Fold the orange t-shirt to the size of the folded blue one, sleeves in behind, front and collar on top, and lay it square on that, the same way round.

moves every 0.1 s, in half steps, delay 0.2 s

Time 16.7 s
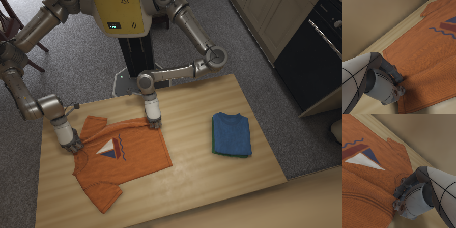C563 R390714315501600498530498405000t518548631i526563635m507562635r489558632e319655400 L478713343501600497470503595000t519451631i525437635m505440634r489442631e554662402

R501466507497502500500t503526486 L503468500497502500500t503474486e504478496
R501462507497504500500t503526486 L506464497497504500500t503474486
R501460510497506500500t503526486 L506460494497506500500t503474486r500501500
R499458513497506500500t503526486 L506458491497508500500t503474486
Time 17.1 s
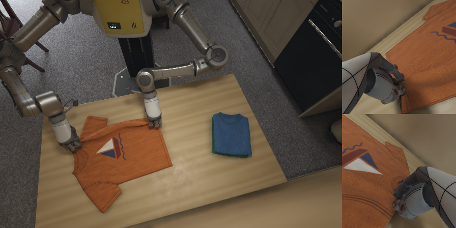C563 R390709316502600496529496405000t518548631i526563635m507562635r489558632e317652401 L479709343501600496471504596000t519449631i528438635m505440635r489443631e555659401

R499458516499508499500t503526486 L507456490499508499500t503474486
R499456518499510499500t503526486 L508456489497508497500t503474486
R500454520496510499500t503526486 L508456486496510499500t503474486
R499454521496512499500t503526486 L507456484496512501500t503474486
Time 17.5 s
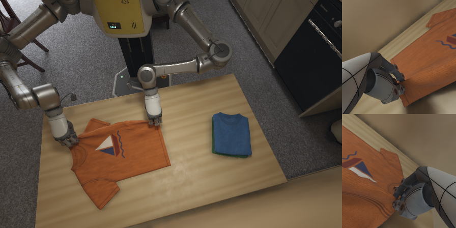C563 R390700318502600494524494403000t518549631i526563635m507562635r489558632e315648401 L480700341502600495476506597000t519449631i528438635m505440635r489444631e557654401

R499458524497512500500t503526486e496488501 L507456482497514500500t503474485m500510495e514468506
R500462523499512501500t503526486 L506460483497514500500t503474485e507470501
R500466520499512501500t503526486 L506466486497510500500t503474485e510476504
R500472517497510500500t503526486 L506474489497508500500t503474485
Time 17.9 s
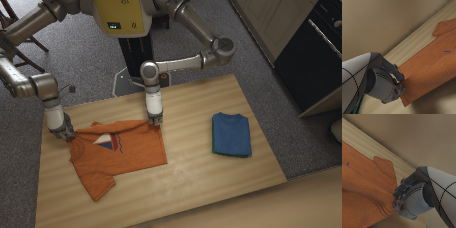C563 R390690323502600491516491402000t518549631i527563635m507562635r489558632e313643403 L482690337502600492485508599000t519449631i528437635m505440635r489444631e559647402

R500482511t503526486 L503482492497506500500t503474485
Rt503526486 Lt503474486
Rt503526486 Lt503474486
Rt503526486 Lt503474485
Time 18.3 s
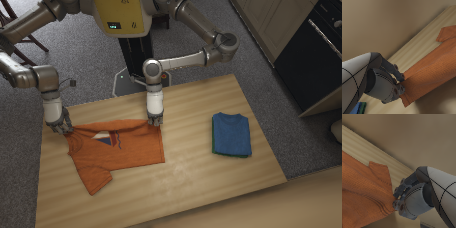C563 R390685326501599489509489401000t518549631i527563635m507562635r489558632e312640403 L483685334501599490492510599000t519449631i528437635m505440635r489444631e561643403

Rt503526486 Lt503474485
Rt503526486 Lt503474485
R501498504t503526486 Lt503474485
R501496504t503526486 Lt503474485
Rt503526486 Lt503474485
Rt503526486 Lt503474485
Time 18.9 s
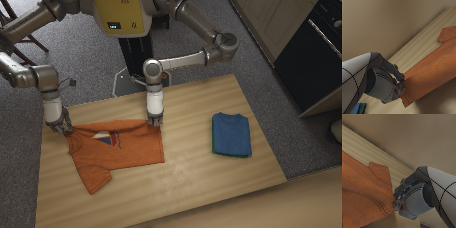C563 R390685326501599489509489401000t518549631i527563635m507562635r489558632e312640403 L482685334501599490492510599000t519449631i528437635m505440635r489444631e561643403

R501498501t503526486 Lt503474485
Rt503526486 Lt503474485
Rt503526486 Lt503474485
Rt503526486 Lt503474485
Rt503526486 Lt503474485
Rt503526486 Lt503474485
Rt503526486 Lt503474485
Rt503526486 Lt503474485
Rt503526486 Lt503474485
Rt503526486 Lt503474485
Rt503526486 Lt503474485
Rt503526486 Lt503474485
Rt503526486 Lt503474485
Rt503526486 Lt503474485
Rt503526486 Lt503474485
Rt503526486 Lt503474485
Rt503526486 Lt503474485
Rt503526486 Lt503474485
Rt503526486 Lt503474485
Rt503526486 Lt503474485
Rt503526486 Lt503474485
Rt503526486 Lt503474485
Rt503526486 Lt503474485
R500484511500506500500t503526486 L503484494500506500500t503474485
R502466524497514500500t503526486 L504464482497512500500t503474485
R503452531497518500500t503526486 L504454476497516500500t503474485
